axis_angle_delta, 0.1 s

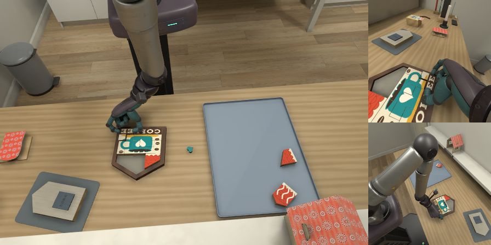R 377 -128 23, 44 -8 -90, -20 -98 0, 27, tips 16 18 107, 16 75 108, 6 45 62, -10 43 56, -22 41 51. Base. Camera 856 9 750, -55 7 -83, 19 98 -4

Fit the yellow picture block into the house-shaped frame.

position: 0.0 -0.1 0.2; gripper: 2.4; thumb: -0.1 0.0 0.0; index: 0.0 -0.1 0.0; middle: 0.0 -0.1 0.1; ring: 0.0 0.0 0.0; little: 0.0 0.0 0.0
base: 0.0 0.0 0.0
